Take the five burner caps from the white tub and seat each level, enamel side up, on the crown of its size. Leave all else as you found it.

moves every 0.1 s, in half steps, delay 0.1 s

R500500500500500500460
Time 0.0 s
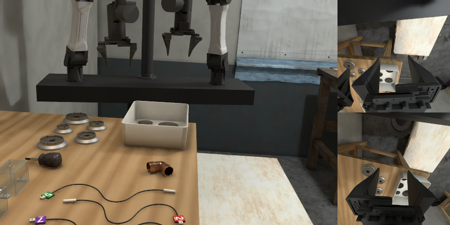C516 R458549564500600500599500511075 L512540584500600500599500510075

R508504494499494498460
R519508484495484496460
R531512471493472494466
R541516463492464492500
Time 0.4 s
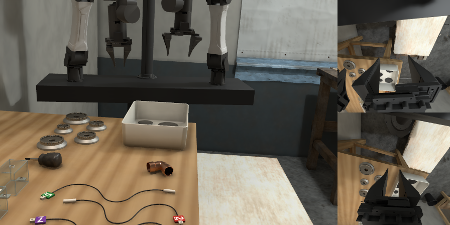C516 R460550563502600499599499517018 L512540584500600500599500510075

R545518463491460489500
R545520465491460489500
R547520465491460489500
R547520463491458489500
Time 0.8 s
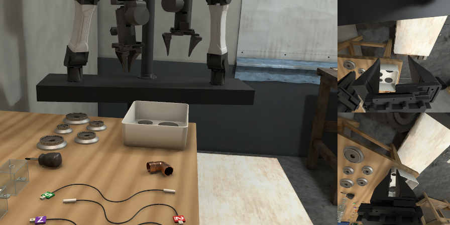C516 R468553556509599494591494541013 L512540584500600500599500510075

R549522464491458489500
R549522464491458489500
R550522462491458489500
R547520463489460489500
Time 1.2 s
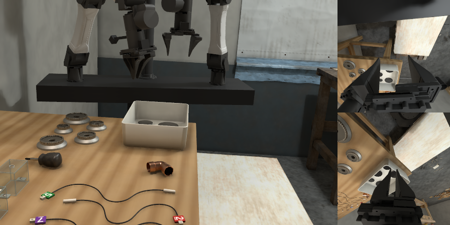C516 R477557548518598492575492566013 L512540584500600500599500510075

R547520463489460489500
R547518463491460489500
R550518462491458489500
R549520464491458489500
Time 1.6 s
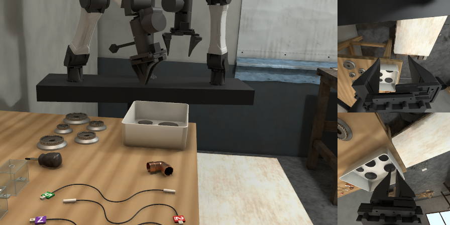C516 R485560541527596491555493583013 L512540584500600500599500510075

R551522464490458491500
R551524464491458489500
R549526464491458489500
R549528466491458489500
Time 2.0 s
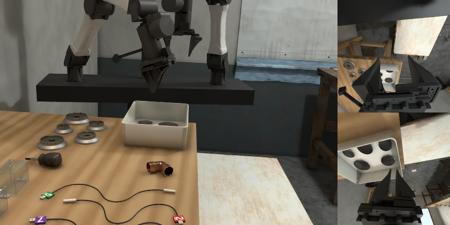C516 R494564534535593493530495595013 L512540584500600500599500510075

R548534467490460491500
R546544469489460493500
R538556473491464495500
R530568481494472500500
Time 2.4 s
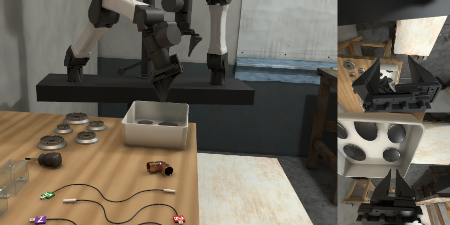C516 R502572529540591497505501600013 L512540584500600500599500510075

R520564489497484503500
R512552495499492504500
R507532498
hold
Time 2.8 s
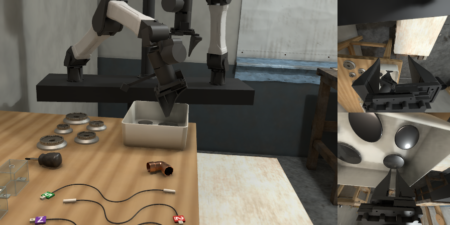C516 R504581527539592499498502600013 L512540584500600500599500510075

R502508499
hold
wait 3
R503520505501500502500
R505530505
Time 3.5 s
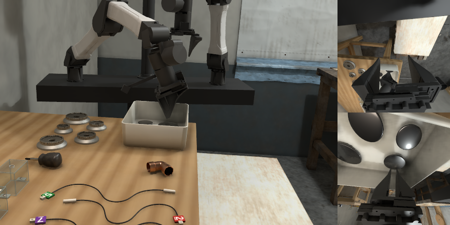C516 R504581527539592498498502600013 L512540584500600500599500510075

R507534506
R505530504501500502500
R503524503
R501522502
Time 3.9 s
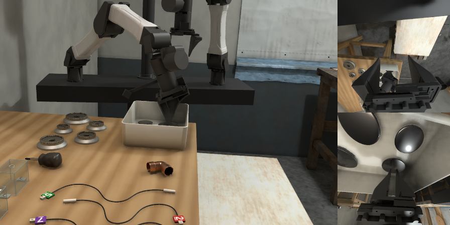C516 R505586528538592499498501600013 L512540584500600500599500510075

R499518502502502501500
R495522505503502503500
R491536512506500508500
R482550514508502510500
R469550494506512510500
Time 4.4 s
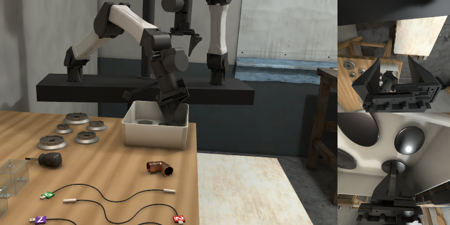C516 R505587527538592499499501600013 L512540584500600500599500510075

R460548473502524509500
R456548455500534508500
R453546450500538508500
R456546455502534509500
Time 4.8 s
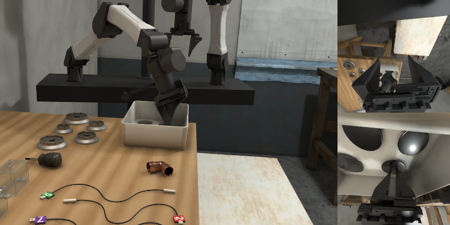C516 R503587521540591492515502599013 L512540584500600500599500510075

R460546464502526509500
R465544476501518511500
hold
hold
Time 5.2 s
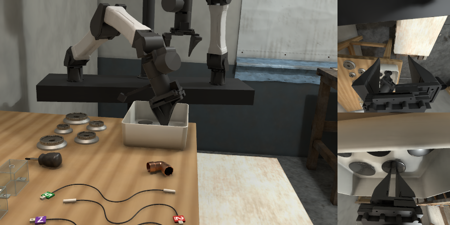C516 R501587517540591487526502597013 L512540584500600500599500510075

hold
R471546498
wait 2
R483518495502502507500
R491492494499504502540
R495490495500510500540
R494494498499518502540
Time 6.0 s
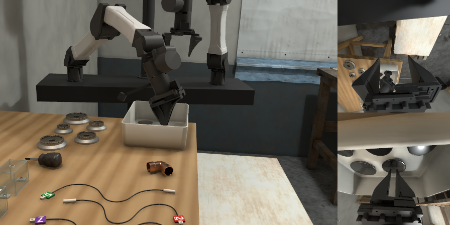C516 R502585517541590487526502597015 L512540584500600500599500510075

R497490497498522501538
R500486494496522499500
R501490496496514499500
R502498501
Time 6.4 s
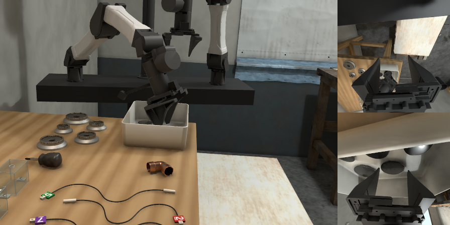C516 R501585517538591482538502592075 L512540584500600500599500510075

R501512502
R501520504499500502500
R503518505
R504510501
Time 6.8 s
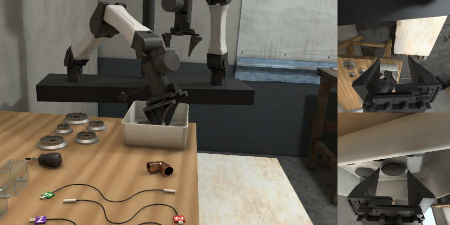C516 R500588517537591481539503592075 L512540584500600500599500510075

R500506500
R498504501501502498500
R500504506500500500481
R500504506500500500500
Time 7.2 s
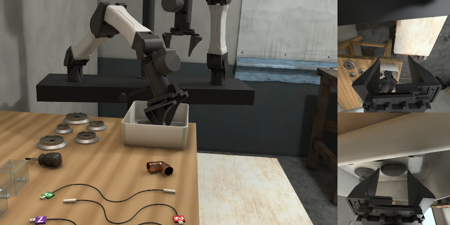C516 R501588517538590480540503592074 L512540584500600500599500510075

hold
hold
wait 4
R499474504501500498500
R499442502499500496500
